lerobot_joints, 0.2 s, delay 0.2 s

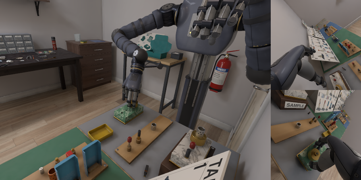R joints 55 44 -84 112 29 -59 56, 491 -106 60, 0 -1 -100, 92 40 -1, 47, tips 14 16 124, 24 78 126, 6 77 125, -10 41 60, -22 40 55. L joints 58 13 -19 105 17 -111 23, 609 164 387, 17 0 -98, -98 0 -17, 96, tips 15 12 123, 21 -106 124, 4 -106 125, -13 -107 122, -28 -104 102. Torso joints 802. Camera 940 249 404, -71 -55 -44, -64 76 7
{"right_j1.pos": 54.7, "right_j2.pos": 43.8, "right_j3.pos": -84.5, "right_j4.pos": 112.1, "right_j5.pos": 29.0, "right_j6.pos": -58.6, "right_j7.pos": 56.3, "right_grip.pos": 49, "right_thumb_x.pos": 14.4, "right_thumb_y.pos": 15.6, "right_thumb_z.pos": 124.3, "right_index_x.pos": 24.3, "right_index_y.pos": 78.1, "right_index_z.pos": 125.7, "right_middle_x.pos": 6.0, "right_middle_y.pos": 77.3, "right_middle_z.pos": 125.2, "right_ring_x.pos": -9.9, "right_ring_y.pos": 41.3, "right_ring_z.pos": 60.0, "right_little_x.pos": -21.6, "right_little_y.pos": 39.7, "right_little_z.pos": 54.6, "left_j1.pos": 58.0, "left_j2.pos": 12.9, "left_j3.pos": -19.4, "left_j4.pos": 105.4, "left_j5.pos": 16.7, "left_j6.pos": -111.1, "left_j7.pos": 23.5, "left_grip.pos": 100, "left_thumb_x.pos": 15.1, "left_thumb_y.pos": 12.0, "left_thumb_z.pos": 123.1, "left_index_x.pos": 21.1, "left_index_y.pos": -105.6, "left_index_z.pos": 124.2, "left_middle_x.pos": 4.0, "left_middle_y.pos": -106.2, "left_middle_z.pos": 125.3, "left_ring_x.pos": -12.5, "left_ring_y.pos": -106.9, "left_ring_z.pos": 121.5, "left_little_x.pos": -28.2, "left_little_y.pos": -104.4, "left_little_z.pos": 102.2, "t1.pos": 802.4}

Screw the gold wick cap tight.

{"right_j1.pos": 69.2, "right_j2.pos": 46.4, "right_j3.pos": -98.9, "right_j4.pos": 103.3, "right_j5.pos": 66.7, "right_j6.pos": -33.8, "right_j7.pos": 4.5, "right_grip.pos": 49, "right_thumb_x.pos": 14.4, "right_thumb_y.pos": 15.9, "right_thumb_z.pos": 124.3, "right_index_x.pos": 23.3, "right_index_y.pos": 77.8, "right_index_z.pos": 125.8, "right_middle_x.pos": 5.9, "right_middle_y.pos": 76.7, "right_middle_z.pos": 125.2, "right_ring_x.pos": -9.9, "right_ring_y.pos": 39.8, "right_ring_z.pos": 65.9, "right_little_x.pos": -20.6, "right_little_y.pos": 37.7, "right_little_z.pos": 57.6, "left_j1.pos": 57.9, "left_j2.pos": 12.9, "left_j3.pos": -19.5, "left_j4.pos": 105.4, "left_j5.pos": 16.6, "left_j6.pos": -111.0, "left_j7.pos": 23.5, "left_grip.pos": 100, "left_thumb_x.pos": 15.1, "left_thumb_y.pos": 12.0, "left_thumb_z.pos": 123.1, "left_index_x.pos": 21.1, "left_index_y.pos": -105.6, "left_index_z.pos": 124.2, "left_middle_x.pos": 4.0, "left_middle_y.pos": -106.2, "left_middle_z.pos": 125.3, "left_ring_x.pos": -12.5, "left_ring_y.pos": -106.9, "left_ring_z.pos": 121.5, "left_little_x.pos": -28.2, "left_little_y.pos": -104.4, "left_little_z.pos": 102.2, "t1.pos": 803.2}
